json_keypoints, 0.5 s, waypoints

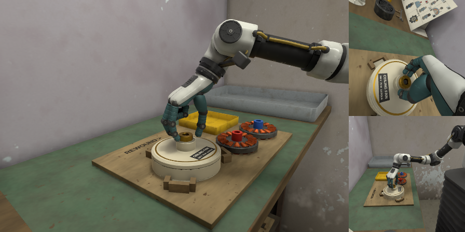R 427 -346 101, -1 0 -100, 76 65 -1, 40, tips 15 19 124, 24 74 126, 6 74 125, -10 40 62, -22 40 57. Base. Camera 231 122 295, 42 -86 -29, -90 -43 -3
{"arm": {"points": [427.8, -345.5, 221.4, 404.0, -365.1, 101.6, 449.4, -326.1, 101.1], "thumb": [15.3, 18.9, 124.5], "index": [24.2, 73.7, 125.6], "middle": [6.1, 73.6, 124.9], "ring": [-9.8, 40.5, 62.4], "little": [-22.0, 39.7, 56.5]}, "base": [0.0, 0.0, 0.000]}

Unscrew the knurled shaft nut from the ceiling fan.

{"arm": {"points": [427.1, -344.7, 221.7, 398.6, -336.4, 101.7, 455.7, -352.5, 101.7], "thumb": [15.4, 19.3, 124.6], "index": [24.3, 73.6, 125.6], "middle": [5.0, 73.3, 124.9], "ring": [-9.8, 40.5, 66.0], "little": [-20.8, 39.6, 59.6]}, "base": [-0.2, -0.4, 0.000]}
